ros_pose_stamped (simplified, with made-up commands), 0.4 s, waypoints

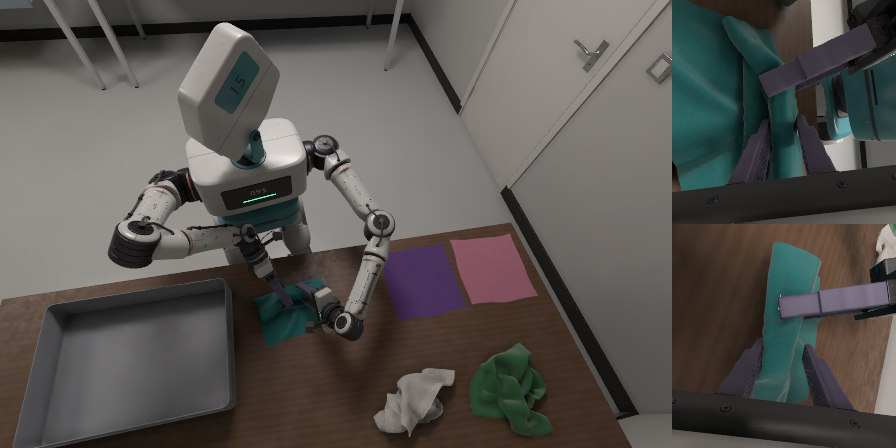R 399 -5 839, 61 28 -74, 77 1 64, 52. L 395 49 839, -73 -29 -62, -65 0 76, 34. Base. Camera 752 -38 1888, -46 23 -86, 35 93 6
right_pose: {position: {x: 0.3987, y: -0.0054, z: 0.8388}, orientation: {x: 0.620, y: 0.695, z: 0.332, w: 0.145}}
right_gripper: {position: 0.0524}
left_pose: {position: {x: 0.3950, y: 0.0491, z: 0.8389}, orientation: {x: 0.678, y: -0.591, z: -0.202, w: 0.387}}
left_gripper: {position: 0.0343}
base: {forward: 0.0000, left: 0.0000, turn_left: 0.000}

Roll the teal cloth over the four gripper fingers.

right_pose: {position: {x: 0.3996, y: -0.0055, z: 0.8388}, orientation: {x: 0.623, y: 0.693, z: 0.332, w: 0.147}}
right_gripper: {position: 0.0464}
left_pose: {position: {x: 0.3982, y: 0.0496, z: 0.8409}, orientation: {x: 0.678, y: -0.593, z: -0.204, w: 0.385}}
left_gripper: {position: 0.0255}
